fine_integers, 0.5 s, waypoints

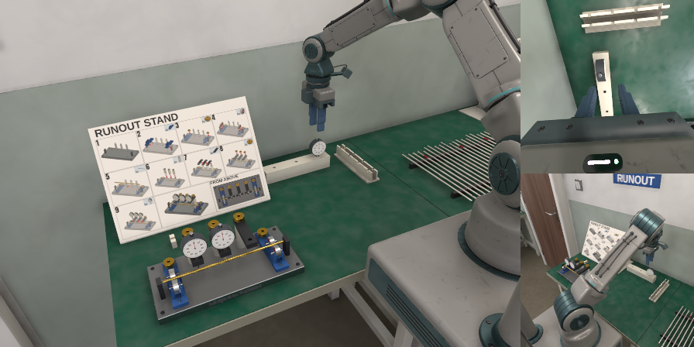R 660 54 160, 0 1 -100, -100 -1 0, 36. Base. Camera -246 560 668, 79 -28 -55, -37 -93 -6
66025,5404,16030,-22301,22024,25,3557,0,0,0

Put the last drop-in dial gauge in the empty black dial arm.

67282,3875,14433,-22290,22017,-49,3557,0,1,0
